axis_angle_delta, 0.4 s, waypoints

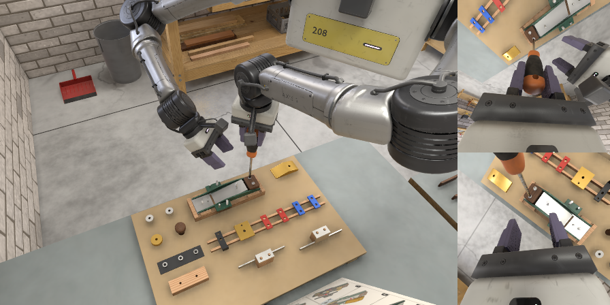R 338 -187 138, -13 66 -74, 98 18 -1, 52. L 318 -109 241, 0 1 -100, 20 -98 -1, 31. Base. Camera 807 115 808, -56 -33 -76, -52 86 0

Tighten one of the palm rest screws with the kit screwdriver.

right position: -0.1 0.0 0.0; rotation: 0.66 -0.75 -0.04 0.1
left position: -0.1 0.0 -0.4; rotation: 0.00 0.00 -1.00 53.7; gripper: 0.0
base: 0.0 0.0 0.0
